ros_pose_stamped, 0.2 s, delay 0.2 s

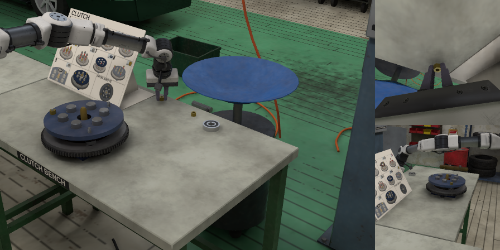R 934 157 23, 17 31 -94, -88 47 0, 16. Base. Camera 39 -1266 820, 51 71 -48, 82 -57 1
pose: {position: {x: 0.9341, y: 0.1565, z: 0.0226}, orientation: {x: -0.505, y: 0.845, z: 0.092, w: 0.153}}
gripper: {position: 0.0161}
base: {forward: 0.0000, left: 0.0000, turn_left: 0.000}

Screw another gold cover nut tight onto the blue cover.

pose: {position: {x: 0.8925, y: 0.1214, z: 0.0728}, orientation: {x: -0.670, y: 0.721, z: 0.122, w: 0.127}}
gripper: {position: 0.0086}
base: {forward: -0.0001, left: 0.0000, turn_left: 0.000}
